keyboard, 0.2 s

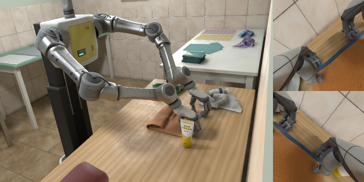R 199 669 947, -1 100 0, 92 1 -40, 31, tips 15 27 134, 25 74 135, 7 74 135, -12 75 131. L 289 669 1107, -2 100 1, -83 -2 56, 32, tips 15 -27 134, 25 -75 135, 7 -75 135, -12 -75 132. Base. Camera 686, -4 42 91, 100 9 0

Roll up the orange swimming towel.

R> x6 thumb 1 4 0 index 0 -4 1 middle 0 -5 0 ring 0 -5 0 L> x6 thumb 1 -4 0 index 0 4 0 middle 0 5 0 ring 0 6 0
